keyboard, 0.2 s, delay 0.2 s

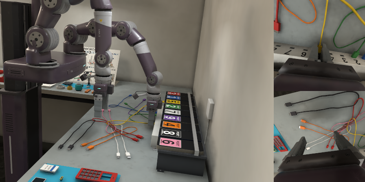R -121 388 1070, 0 100 0, 14 0 99, 94. L 110 493 1240, 2 100 -1, 15 1 99, 15. Base. Camera 523, 2 26 96, 100 -8 0

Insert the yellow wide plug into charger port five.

R> a22 f14 s21 e19 x66 L> a6 r20 w2 z15
